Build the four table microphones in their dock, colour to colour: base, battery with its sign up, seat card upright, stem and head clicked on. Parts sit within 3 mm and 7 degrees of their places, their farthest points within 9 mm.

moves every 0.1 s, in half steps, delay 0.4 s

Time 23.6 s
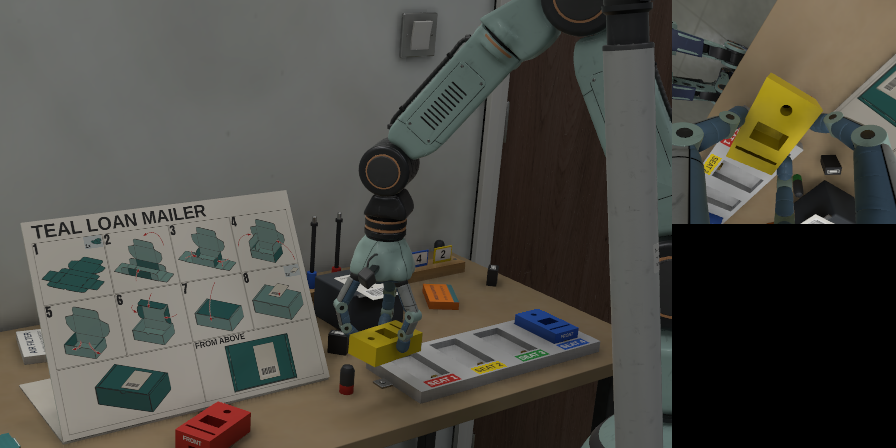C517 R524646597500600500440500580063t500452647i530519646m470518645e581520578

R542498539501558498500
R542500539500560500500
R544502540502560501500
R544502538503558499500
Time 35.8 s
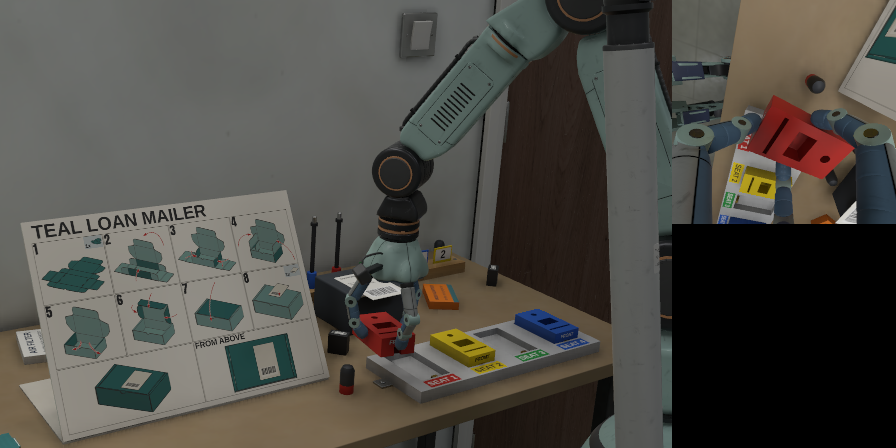C517 R531648603498600500452500588058t500466646i534519646m467518646e583520579

R512534508t500508498i487492496m514494496
R504530501
R500518500
hold
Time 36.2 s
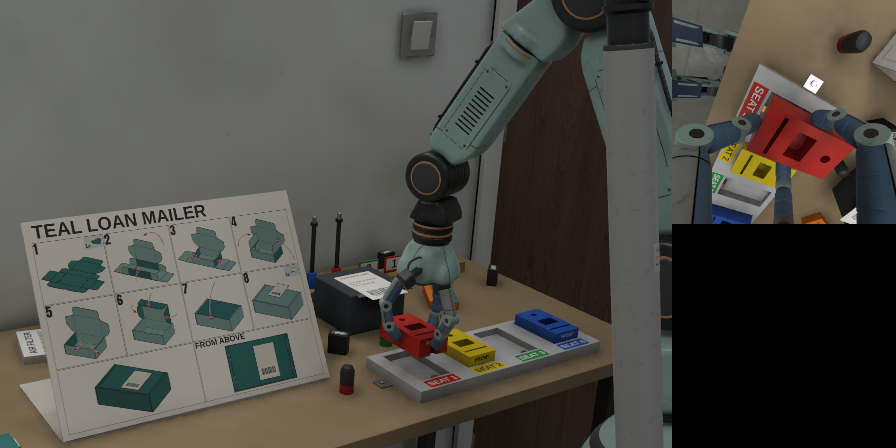C517 R540653610499600500443499582058t500466646i534519646m467518646e584520581

hold
hold
R500502500504500501500
R501504498504502501500
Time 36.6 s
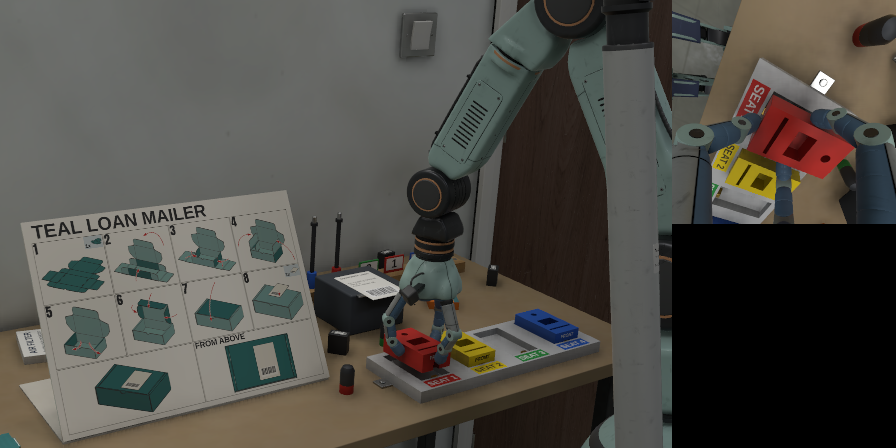C517 R541658611499600500442500582058t500466646i535519646m468518646e580522585

R503506499504502501500
R503508499504502501500
R500510500
R500510500
R500508500
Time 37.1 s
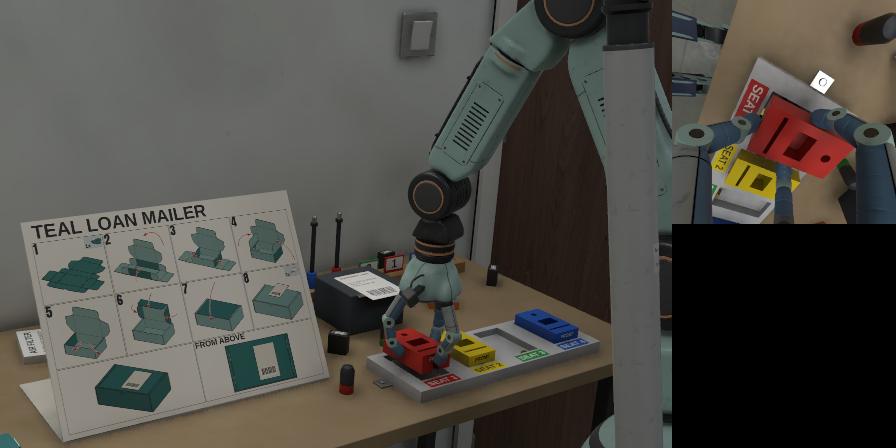C517 R541659611499600502443498582058t500466646i535519646m468518646e580522585

R500508500i486493496m513493496
R500508500
R500508500
R500506500
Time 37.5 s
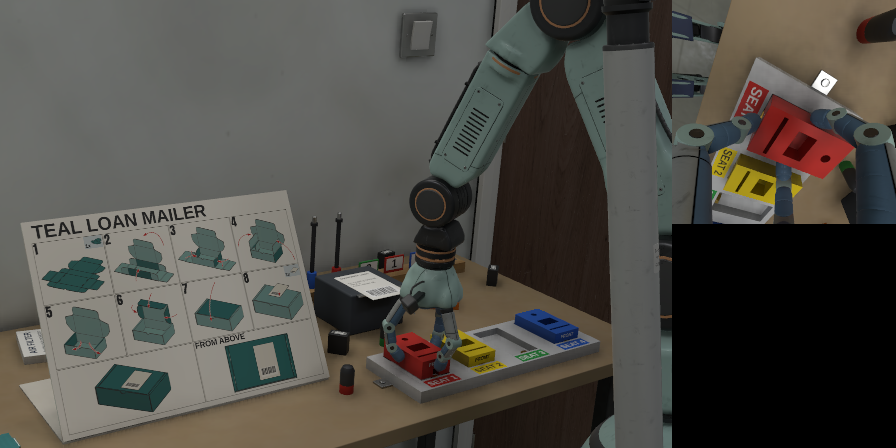C517 R542661611499600503444497583058t500466646i535519646m468518646e578523586

R500506500
hold
hold
hold
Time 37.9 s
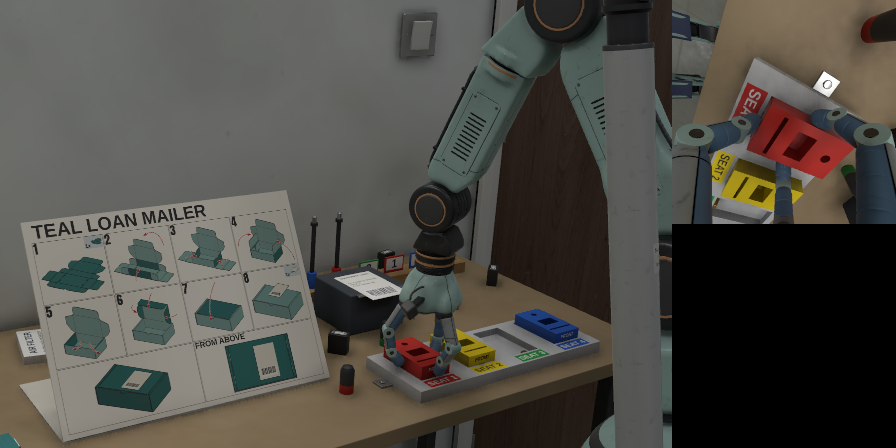C517 R542663611499600503444497583058t500466646i535519646m467518646e577524587

R500500500500500500500t500504499i493497498m507496498
Rt500500501i499500500m501500500
Rt500498500i502501500m498501500
Rt500496500i503502500m497502500
Rt500491500i506503500m494504500
Rt500489500i505503500
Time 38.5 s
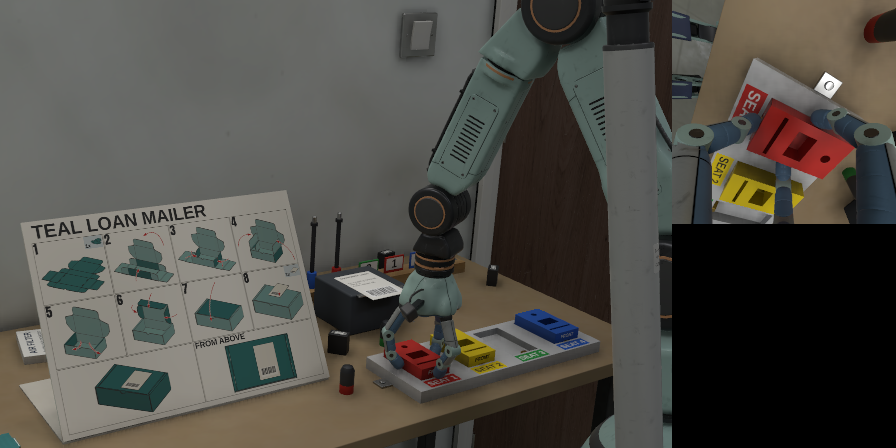C517 R542664611499600503444497583059t500465646i535520646m467518646e576525587

Rt500490500i501501500
Rt500493500m499501500
R500494500t500494501i500501500m499501500
R500482500m499501500
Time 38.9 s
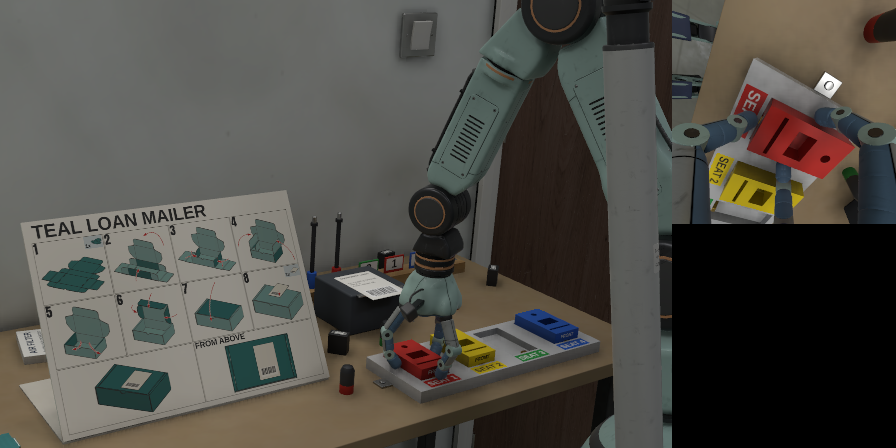C517 R542664611499600503444497583073t500457646i540522647m462522646e576525587

R503466499i503502500m496503500
R505450497500502500500t500501500i503502500
R511442493498504499500
R523442482496506499500
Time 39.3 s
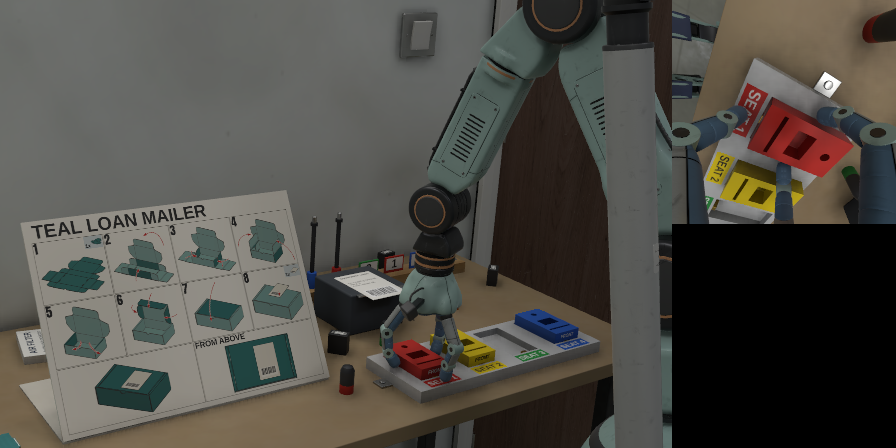C517 R541662611498600503444497583080t500449647i540523646m460523646e578524586

R536446474497506497500
R546452469497508497500
R544462470
R532474479498504499500
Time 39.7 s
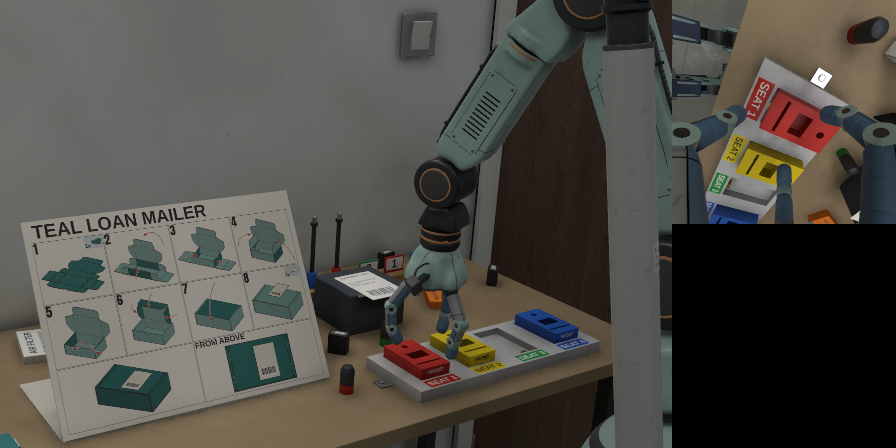C517 R544650609499600502446498584084t500449647i543525646m457525646e588518579

R517486487
R506496496
hold
hold
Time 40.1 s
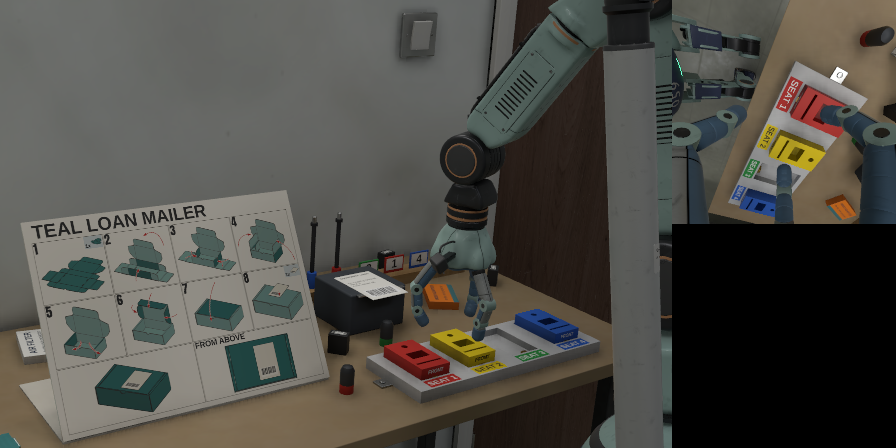C517 R553642603499600501450499586084t500450647i543525646m457525646e600514570

hold
B502502500
B509507500
B518514500
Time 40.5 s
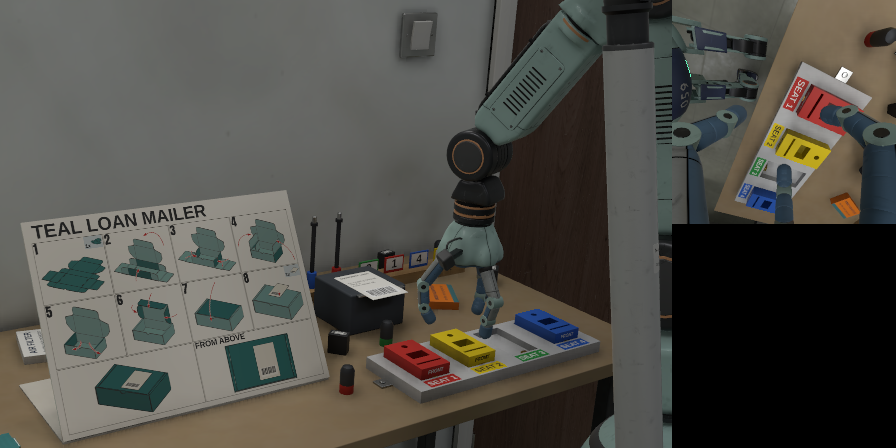C517 R554641602500600500450500586084t500450647i543525646m457525646e601513570

B527521500
B535527500
B539530499
B542532499
B542532500
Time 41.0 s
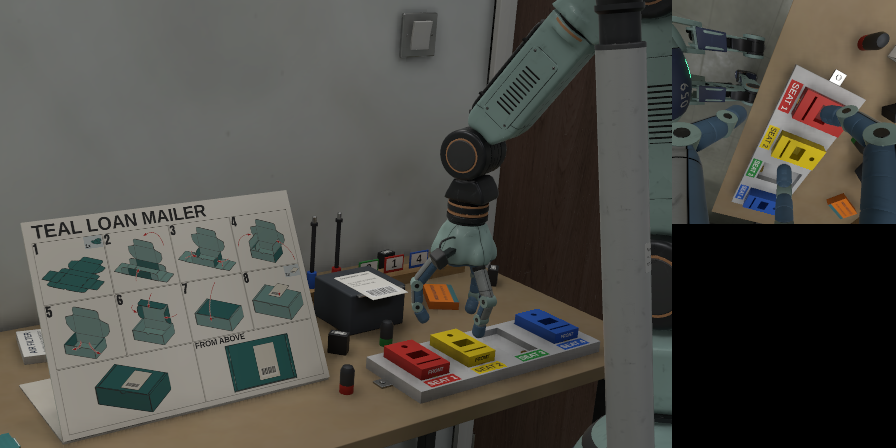C517 R548641603499600500450499586084t500450647i543525646m457525646e592513570

B539530500
B534526500
B528522500
B520515500
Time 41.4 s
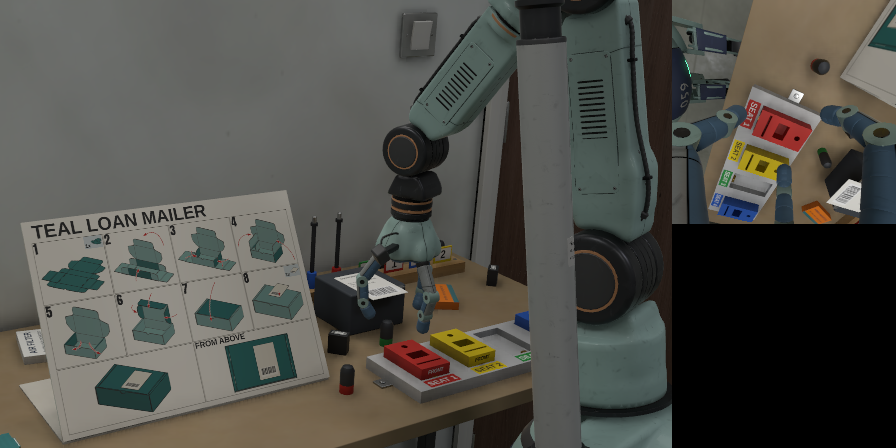C517 R525641604500600500450500587084t500450647i543525646m457525646e570513572

B510508500
R504498499
hold
hold
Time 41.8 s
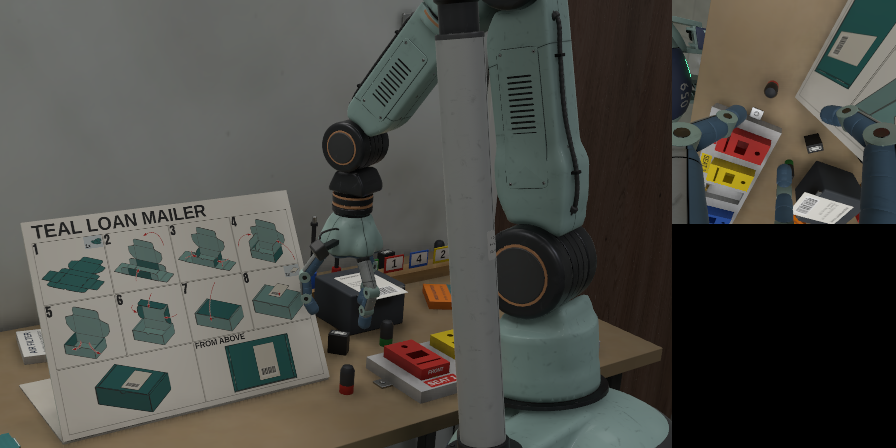C517 R508641606500600500450500587084t500450647i543525646m457525646e556513574

hold
hold
hold
hold
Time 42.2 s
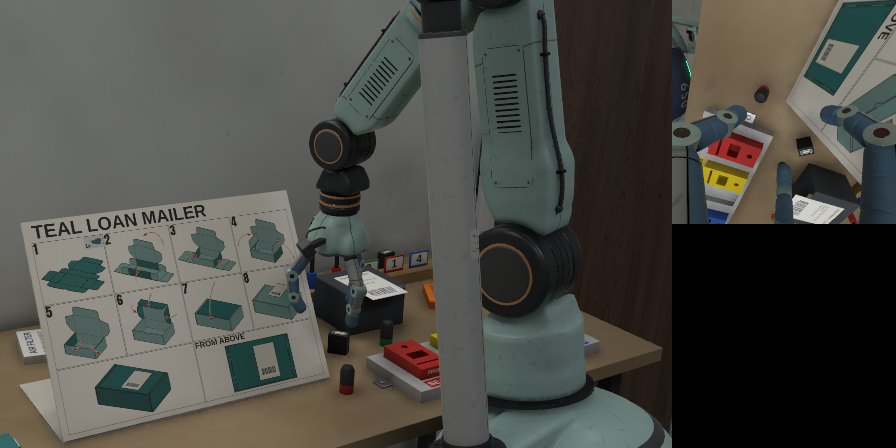C517 R506641606500600500450500587084t500450647i543525646m457525646e553513574

R507492511
R514482521
R525468538
R532456555500502500500
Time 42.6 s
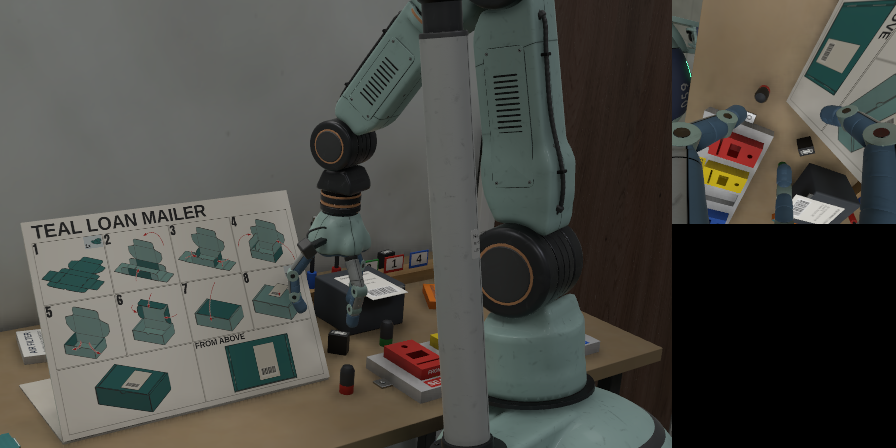C517 R506641606500600500450500587084t500450647i543525646m457525646e553513574

R534446570500504500500
R529444577501504498500
R517446583501506498500
R502450585501506498500
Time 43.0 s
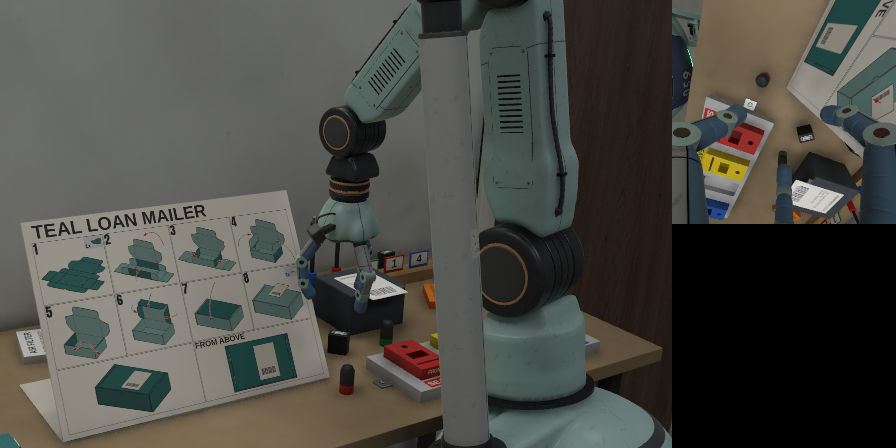C517 R510636612499600500450500587084t500450647i543525646m457525646e555513572

R481454589501506498500
R461462586501506498500
R446470581502506501500
R433476577502506501500
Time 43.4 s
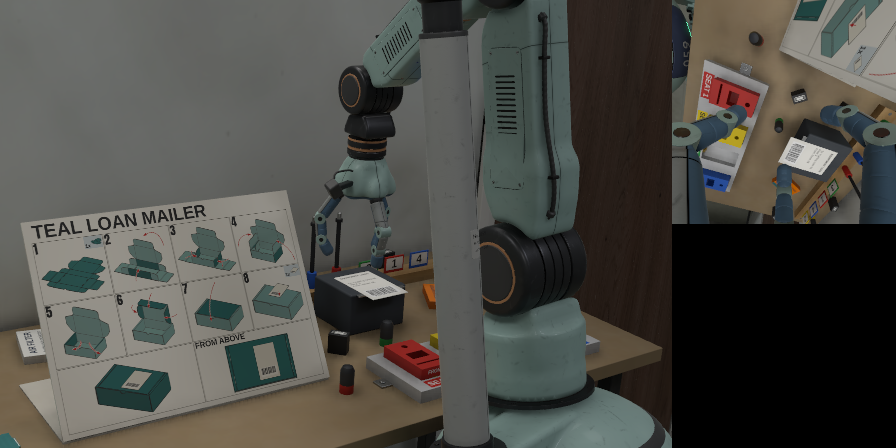C517 R514622632499600500454500589084t500450647i543525646m457525646e555513571

R422482569500506500500
R417490561500506500500
R409498552502506501500
R406506543502506501500
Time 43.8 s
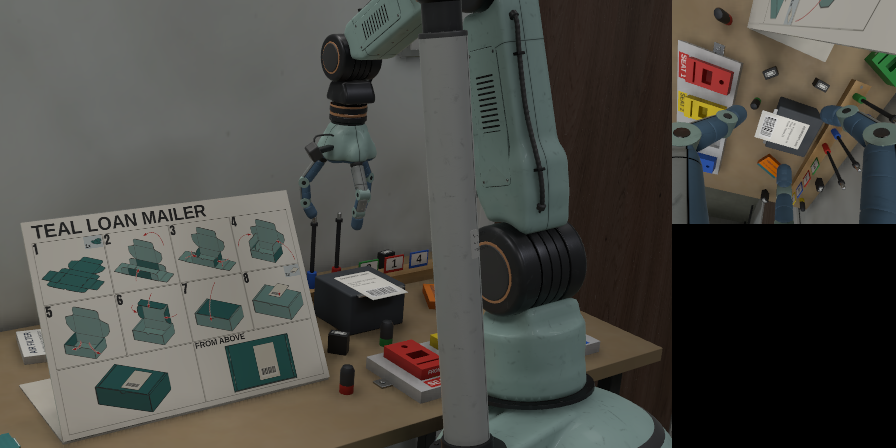C517 R503615650500600500458500591084t500450647i543525646m457525646e546516584

R403516531502506501500
R401528524502506501500
R405540515501506503500
R412552505501506503500
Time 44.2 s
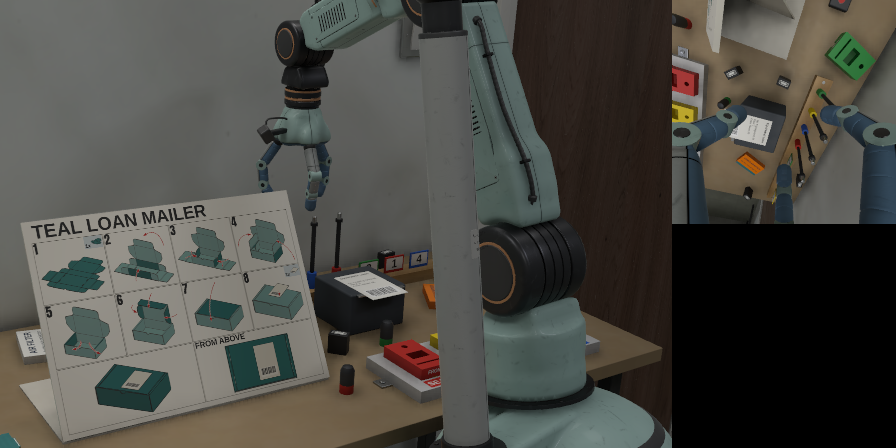C517 R484614662501600499462501593084t500450647i543525646m457525646e534525597

R425568498501506503500
R436580496501506503500
R451592494
R468598496500504500500
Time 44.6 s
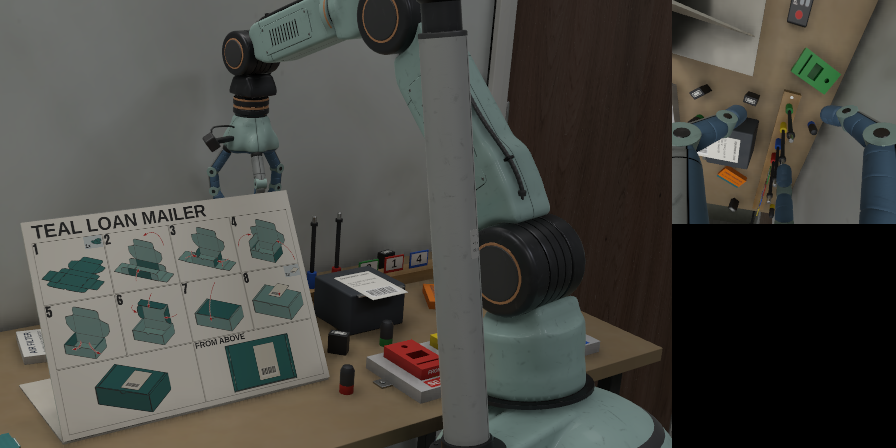C517 R463622665501600500467500594084t500450647i543525646m457525646e521536606

R480594496
R491584497
R499562497
R501540498
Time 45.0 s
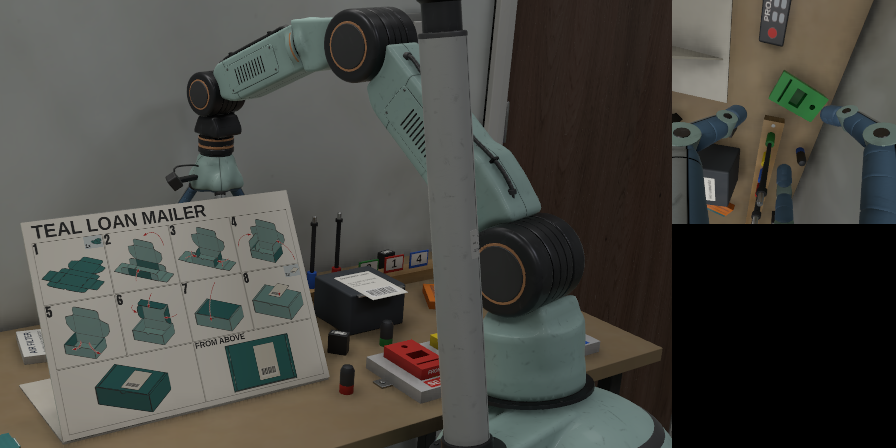C517 R452642664501600500470500595084t500450647i543525646m457525646e511547611

R500518500
hold
R500500500
hold
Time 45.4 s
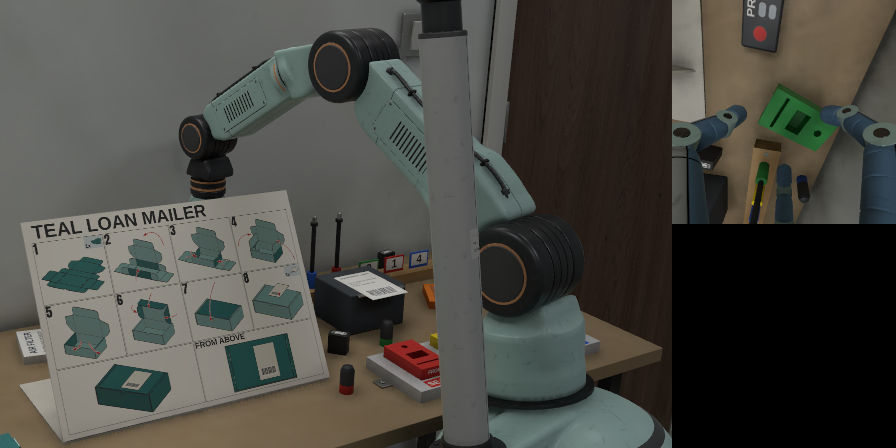C517 R451656664501600500471500596084t500450647i543525646m457525646e508553613

hold
R497506501500502500500
R495516503
R496526501
R498530499
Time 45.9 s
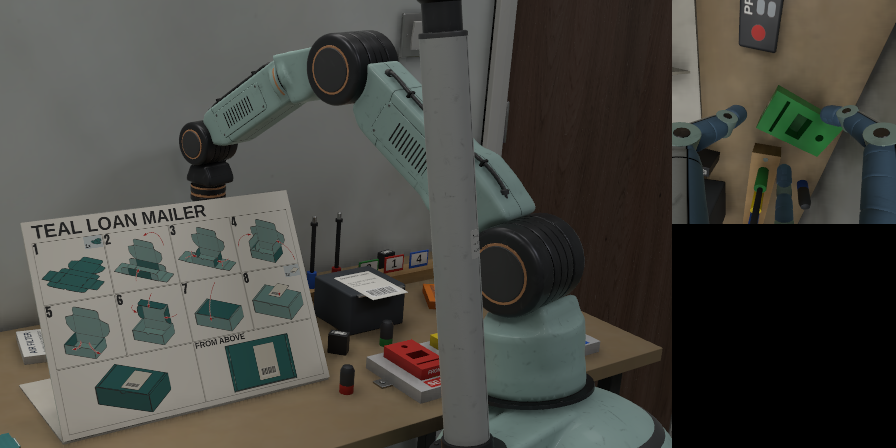C517 R450656664500600500471500596084t500450647i543525646m457525646e508553613

R498526499
R500524500m500499500
R500518500t500504500i495497500m505497500
R500510500i498499500m503498500
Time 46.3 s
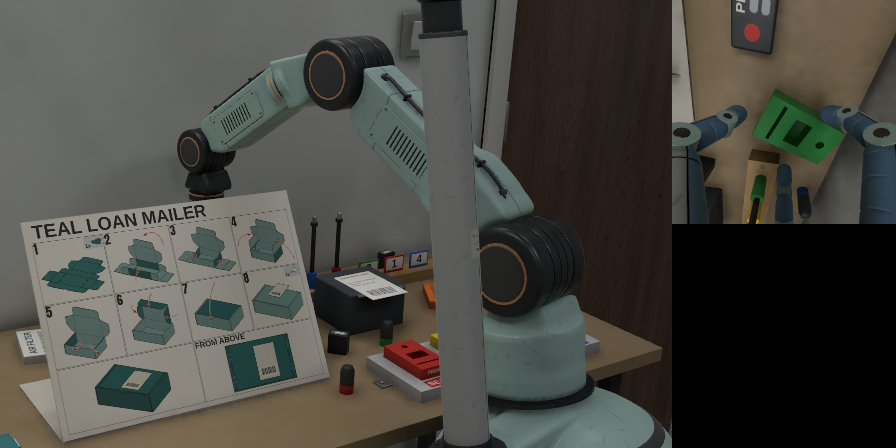C517 R450661664500600500472500596084t500450647i543525646m457525646e506556615

Rt500505500i494497500m506497500
Rt500501500i501500500m500500501
Rt500505500i496497500m504498500
Rt500505500i496497500m504498500
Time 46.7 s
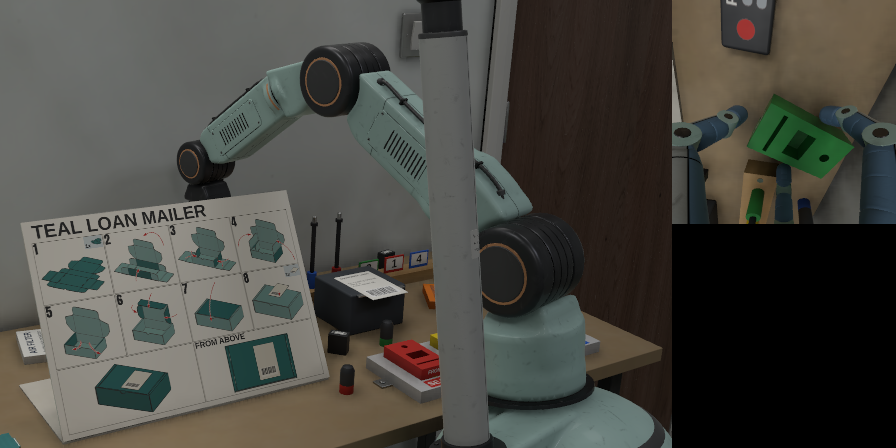C517 R450665664500600500471500596078t500452647i540523647m459523646e505558615

Rt500505500
Rt500505500i496498500m504497500
Rt500505500i499500500m504497500
Rt500505500m504497500
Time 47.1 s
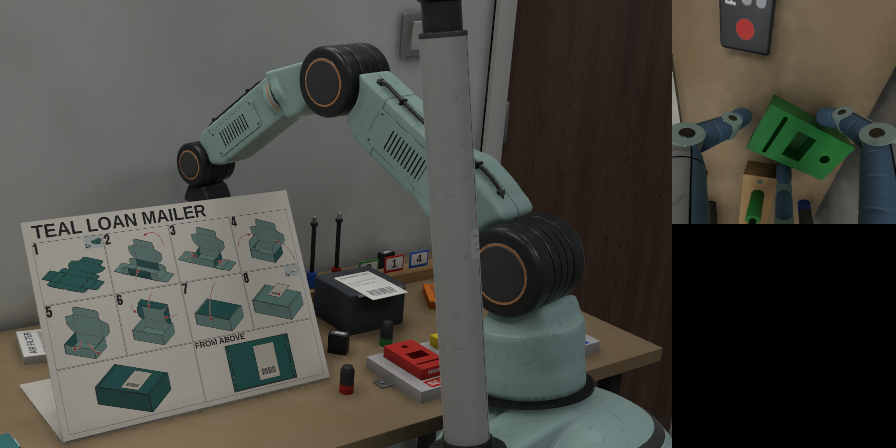C517 R450665664500600500471500596070t500457647i537521647m463521647e505558615

Rt500505500m500501500
Rt500502499i497499499m503499499
Rt500505498i491495498m509495498
Rt500509497i486492496m514491496
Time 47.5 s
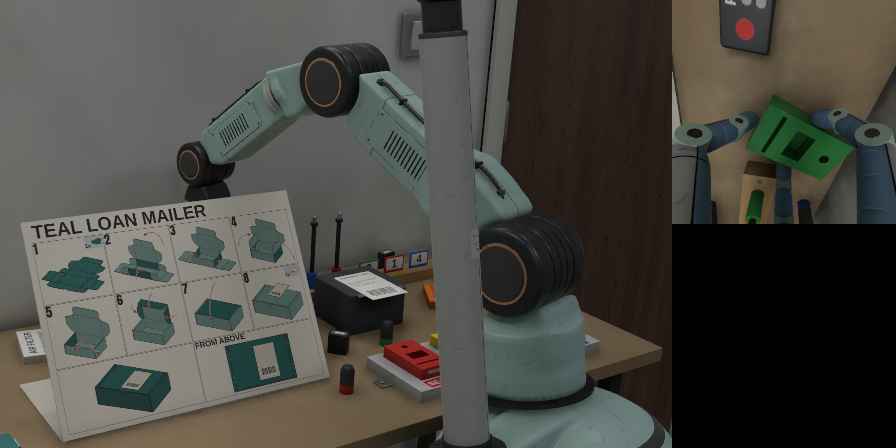C517 R450665664500600500471500596062t500463647i536520647m466519647e505558615

R500498500t500511497i484491496m516491495
R500486500i485492496
R500468500m515493496
R502442501
R504420499499498502500
R511402497
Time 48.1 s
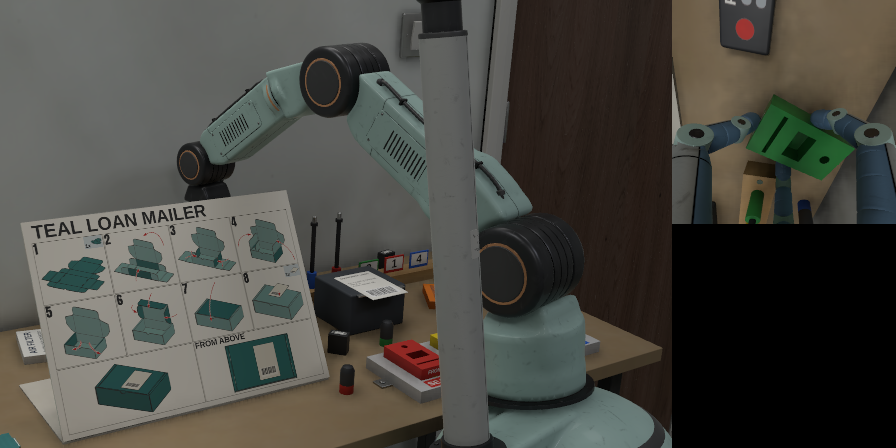C517 R450665664500600500471500596059t500465646i534519646m467518646e505558615

R520396496500498500500
R532392498500496500500
R542400499500494500500
R559412499500492500500i485494497
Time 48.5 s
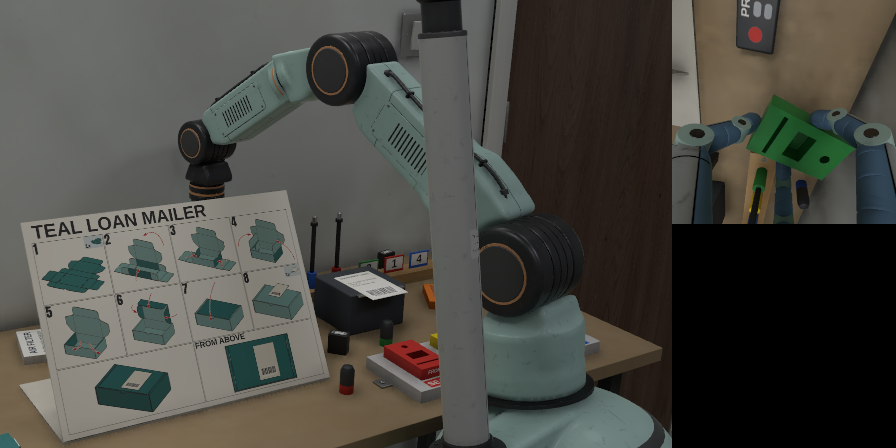C517 R450651664499600500470500596058t500465646i534519646m467518646e510549612

R575424497501492498500
R590440496501494498500
R599458495498494499500
R606476493498494499500
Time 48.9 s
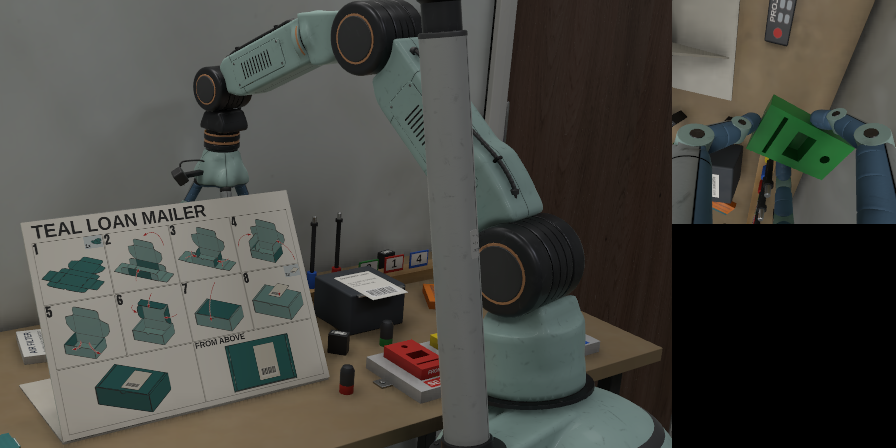C517 R458629663499600500467500594058t500465646i534519646m467518646e520537606

R607490489501494498500
R608500485501492498500
R607508481498492499500
R606516480498494499500
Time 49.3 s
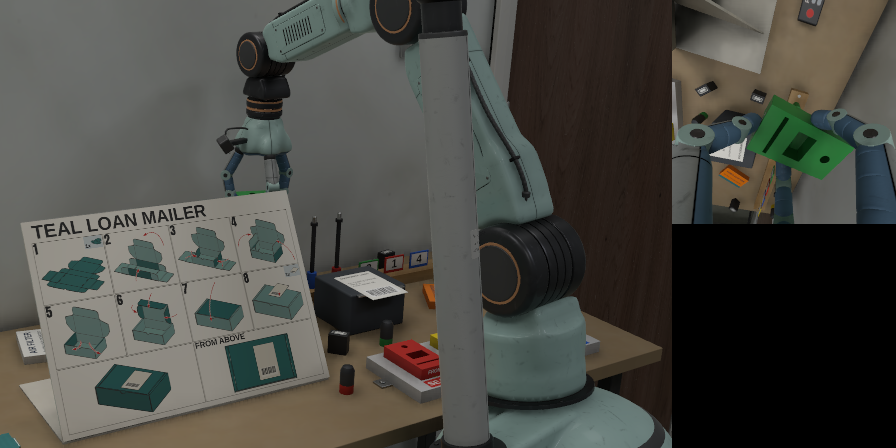C517 R478617662499600500462500593058t500466646i534520647m467518646e533526599

R604522477501494498500
R602524477501494498500
R605526476501494498500
R603530475500494500500t500509498i484493496m516493496
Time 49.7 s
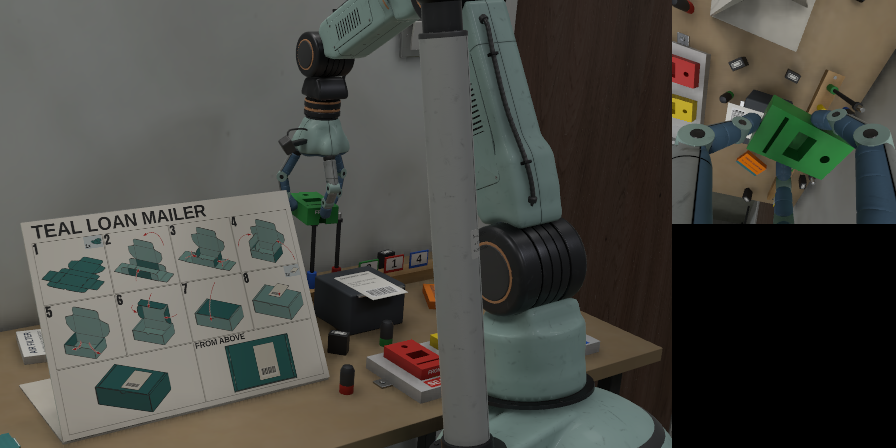C517 R502618659498600500457500590058t500466646i534520647m467518646e544519590

R602532472500492500500
R600534472499492497500
R599536474499494497500
R597538473501494498500
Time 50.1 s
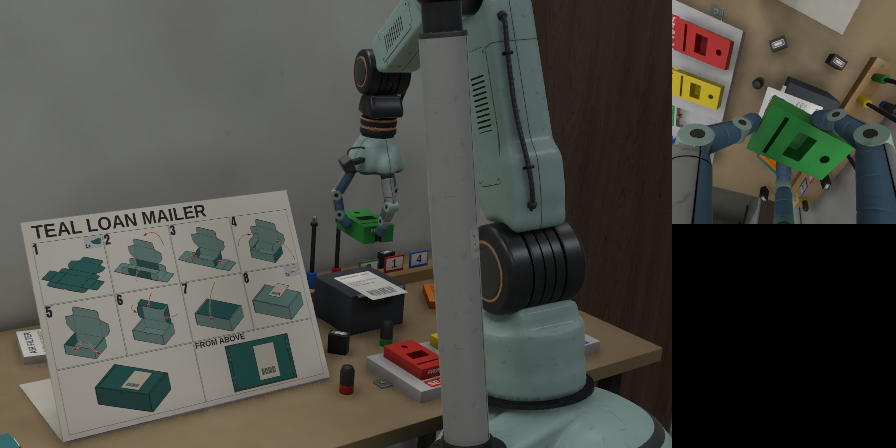C517 R525624654499600500453499588058t500466646i534520647m467518646e550516584

R597540473501494498500
R595542474500494500500
R595548474500494500500
R590552475501494498500
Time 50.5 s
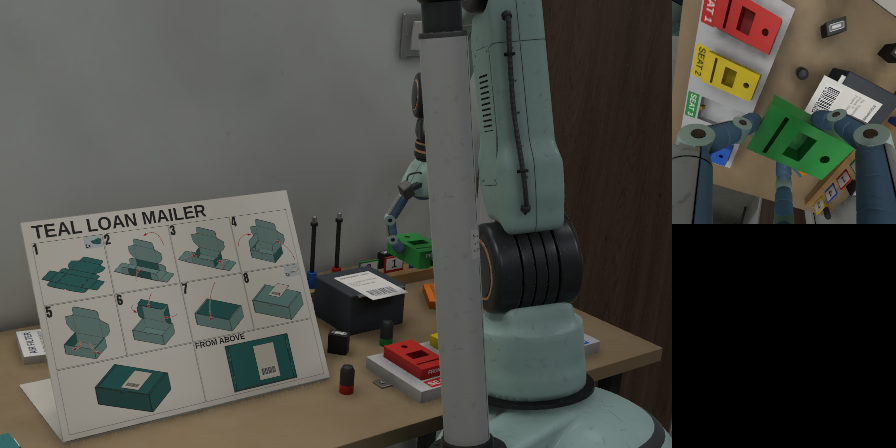C517 R547632648498600499448500586058t500466646i534520647m467519647e553515581

R584556475m517494495
R568558480499498497500
R546554488
R525546494
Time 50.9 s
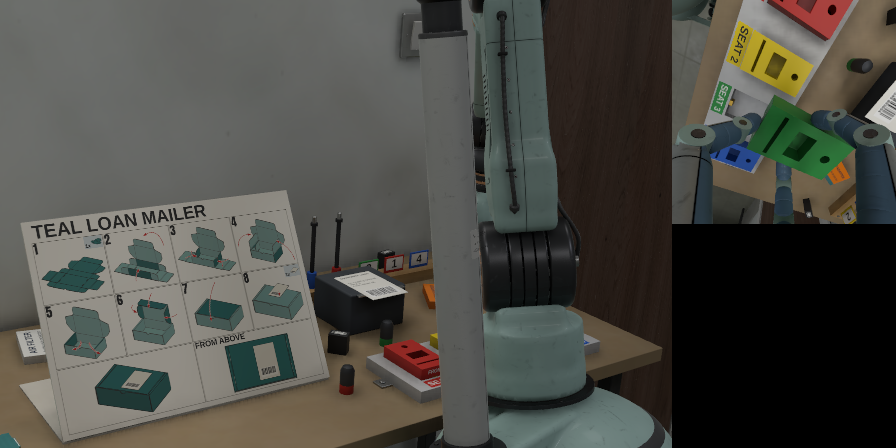C517 R568643642498600500444499583058t500466646i534520647m467519647e555516587

R509534499
R500518500
hold
R500500500
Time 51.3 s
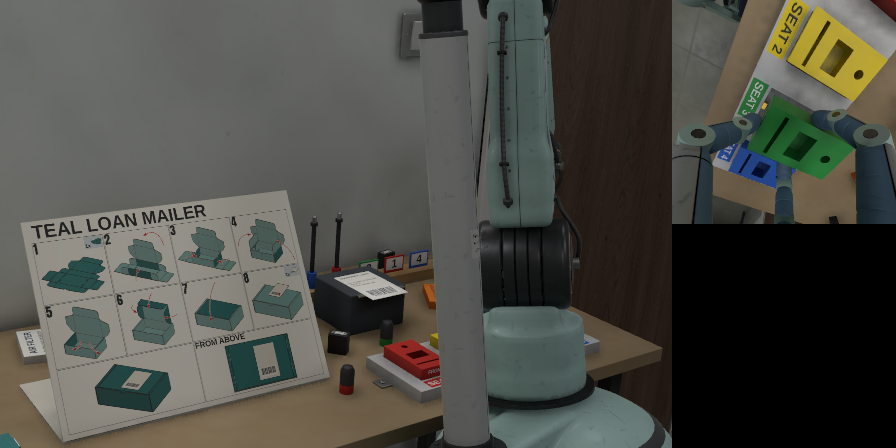C517 R581655638499600499443500582058t500466646i534520647m467519647e560519599

hold
hold
R498500499502500501500
R496504501504500499500
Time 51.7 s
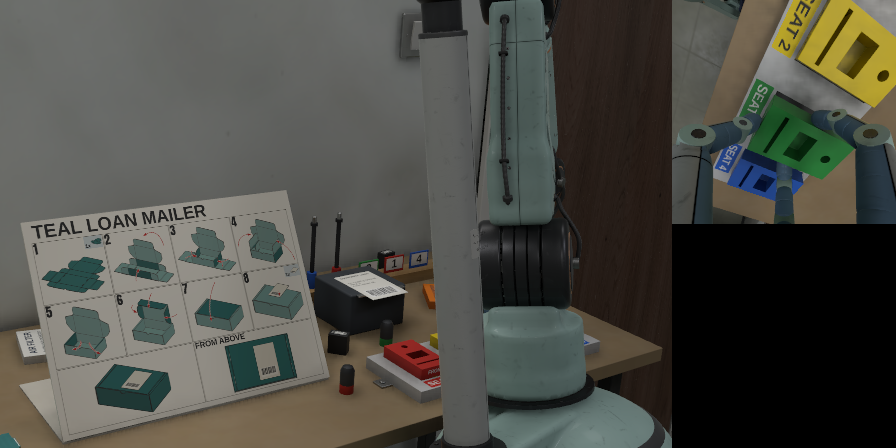C517 R581658638499600499443500582058t500466646i534520647m467519647e561520601

R496506501
R496506499
R498506499
R500508500
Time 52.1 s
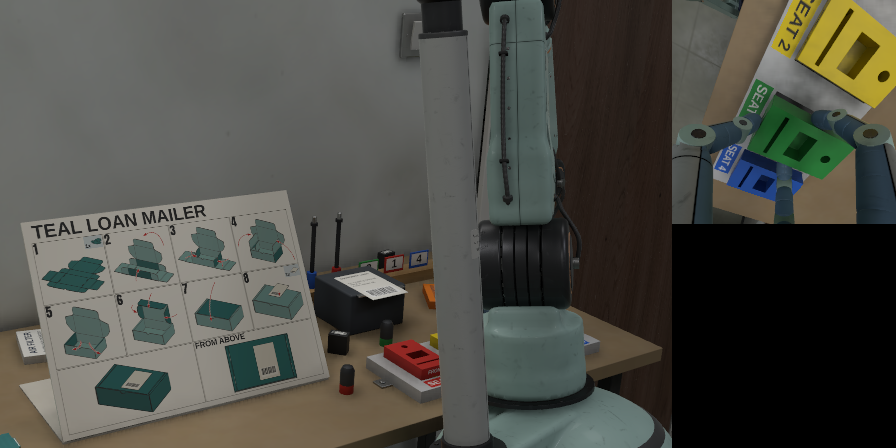C517 R581659638500600501443499582058t500466646i534520647m467519647e561520601

R500508500
R500508500t500508498i483493495
R500508500
R500508500
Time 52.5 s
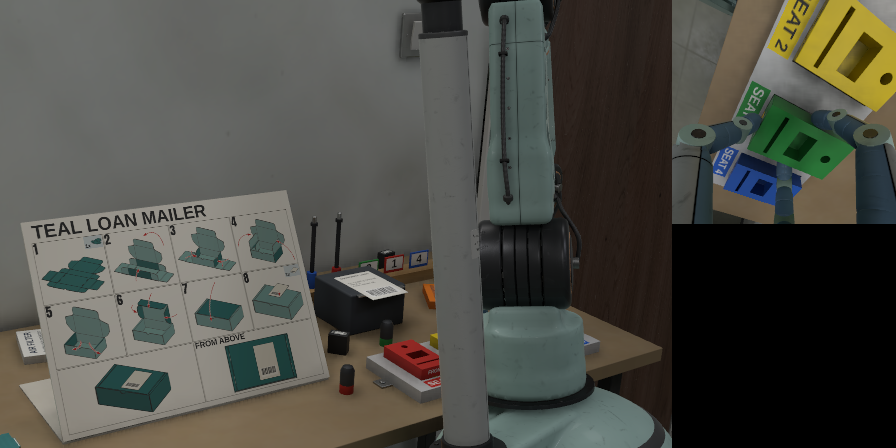C517 R581661638500600501443499582058t500466646i534520647m467519647e561521603

R500506500502500501500
R500504500
R500502500
hold
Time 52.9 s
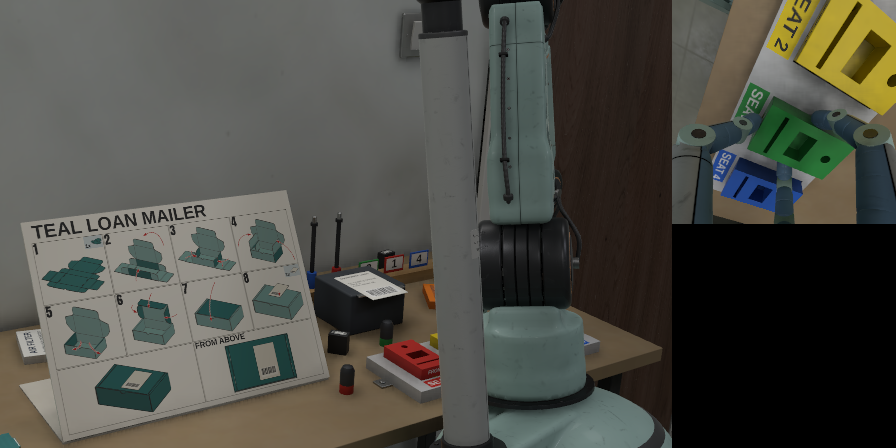C517 R581663638500600501443499582058t500466646i534520647m467519647e562522605

hold
R500500500t500506499i487495497m513495497
Rt500502499i496498499m504498499
Rt500499500i501501500m499501500
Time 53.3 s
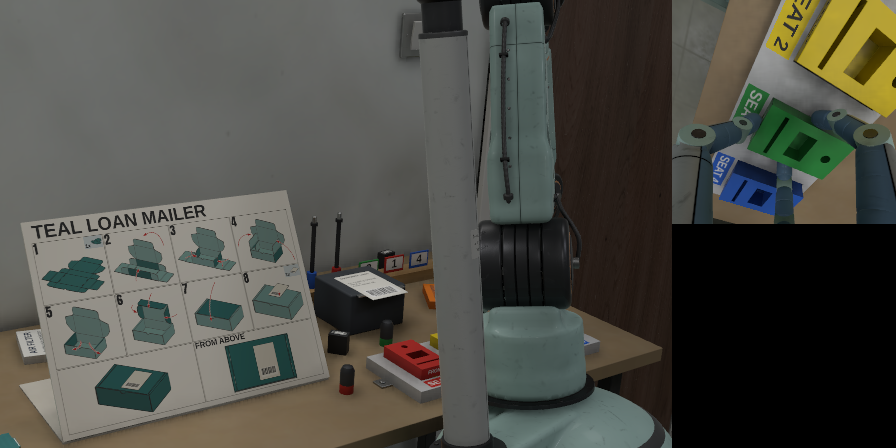C517 R581664638500600502443498582060t500466646i535520647m467520647e562523606

Rt500497500i503502500m497502500
Rt500495500i504502500m496502500
Rt500489500i507504500m493504500
Rt500492500i504502500m496502500
Ri501500500
R500498500t500497500i499500500m498501500
R500486500
R500474500
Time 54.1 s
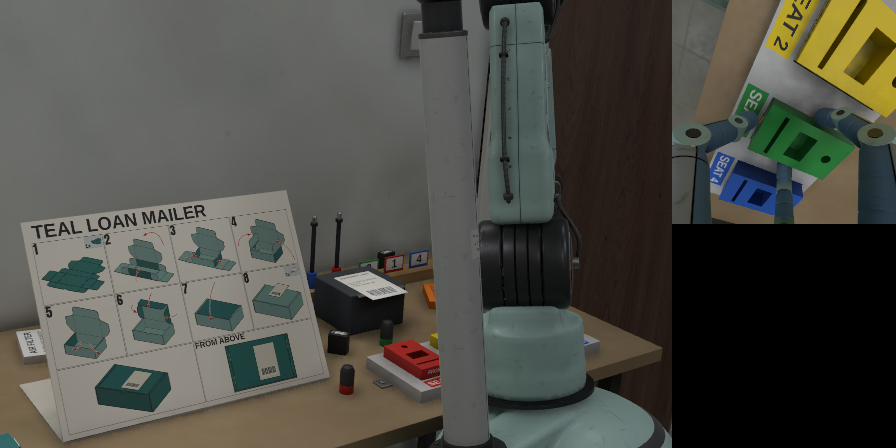C517 R581664638500600502443498582073t500457646i540523647m461523647e562523606

R499460502
R499450508t500506501i495497500m505497500
R500452525500504500500t500512501i490494500m510494500
R503462543498508499500t500512500i490494500m510494500
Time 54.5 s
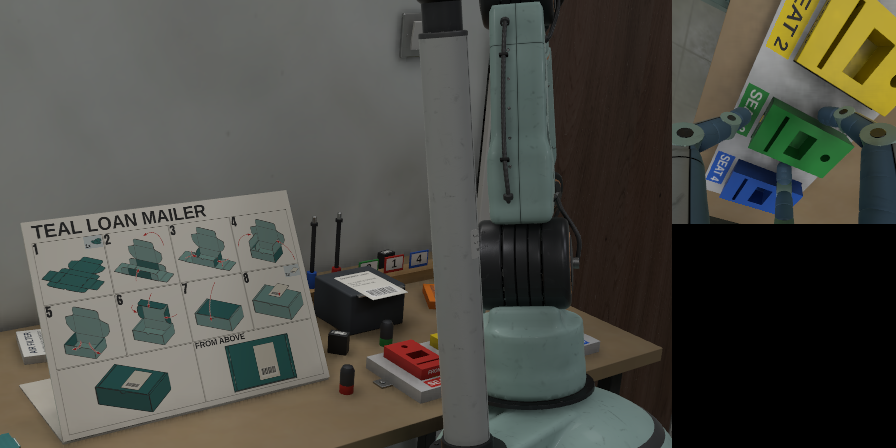C517 R581662638499600502443498582078t500453646i540524647m459524647e561521603

R503470566498516499500t500513500i489493500m511494500
R503474587500524500500t500506500i490494500m511494500
R504482598500528500500t500506500i495497500m505497500
R503486600500530500500t500504500i496497500m505497500
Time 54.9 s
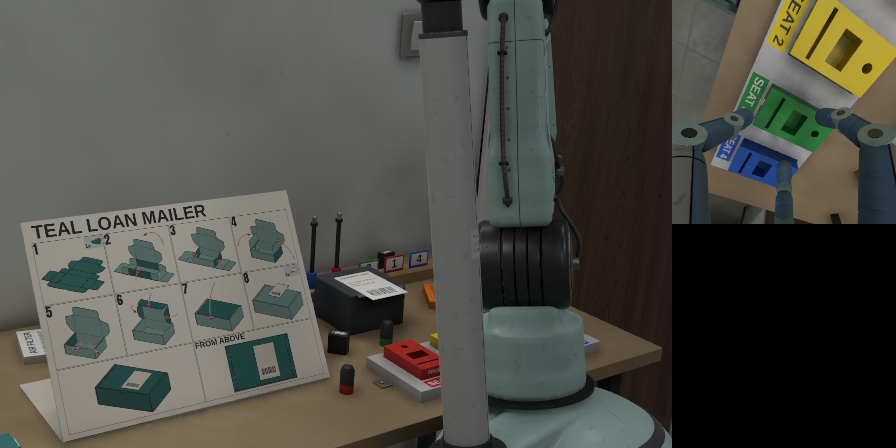C517 R581652642500600502445498583063t500462647i534520647m465520647e559518596

R503490600500530500500t500505498i495497498m504497498
R504492602502530501500t500501499i499499499m501499499
R504496602502530501500t500501500i499500500m500499500
R503498600500532500500i501501501
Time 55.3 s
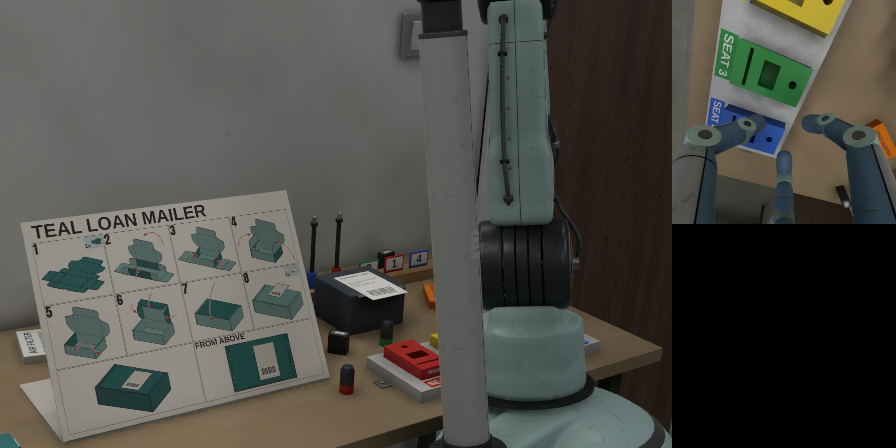C517 R581647661500600501461499592041t500471647i525514647m475515647e561523605

R503498600500532500500t500500501m500500501
R504500602502530501500
R504504602502530501500
R505510601502530501500
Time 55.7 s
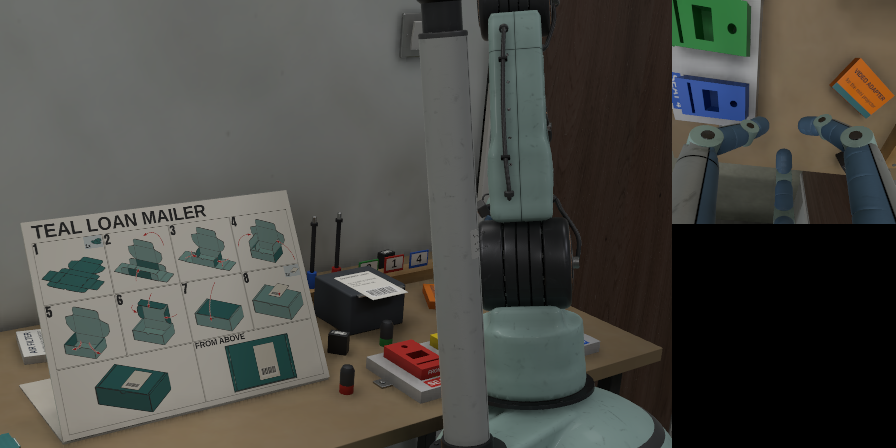C517 R582645680500600500480499598036t500474646i522513646m477513646e563528615

R503516594503526499500
R502520583503520499500
R501526559502512501500
R503532537502506501500
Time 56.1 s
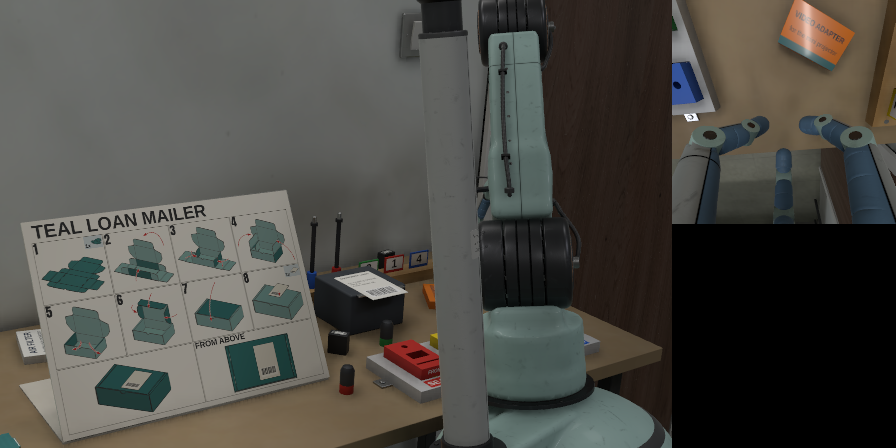C517 R583645705500600500507500600037t500474647i523513647m477513647e567544633

R500532519
R500530506
R500518500
hold
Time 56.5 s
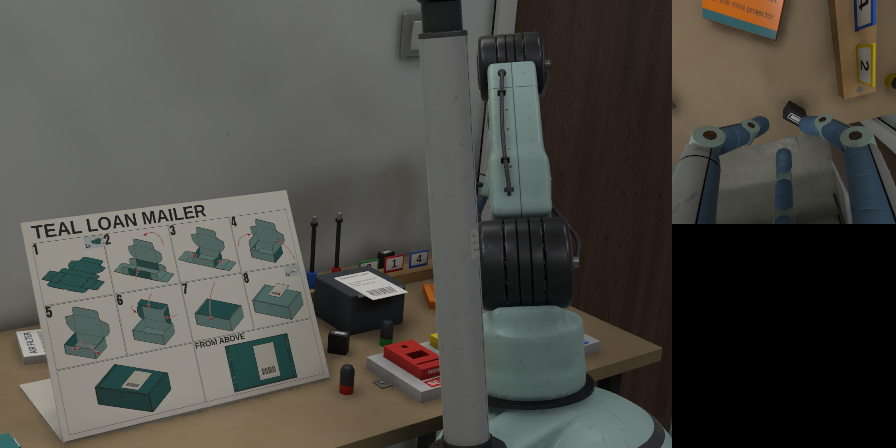C517 R583650721500600500520500598036t500474647i523513647m477513647e569557642

hold
hold
hold
R501508498
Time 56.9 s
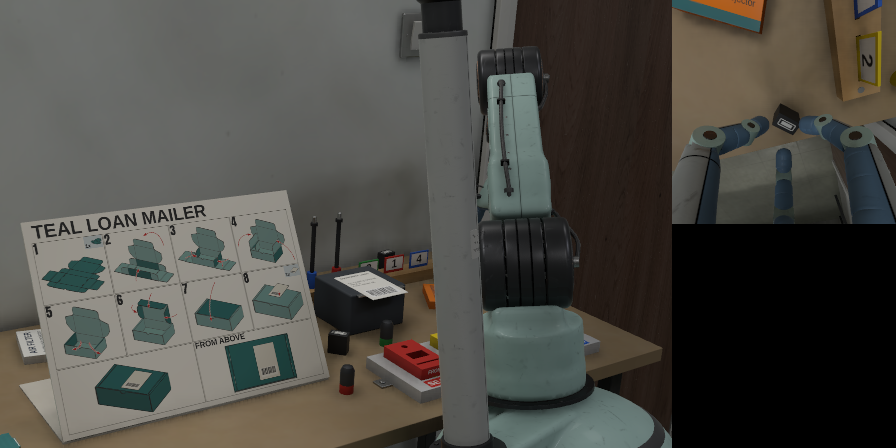C517 R583655723500600500520500598036t500474647i523513647m477513647e569559644

R501516496
R501524496
R501526498500498500500
R500526500
R500524500t500502499i499499499m502499499
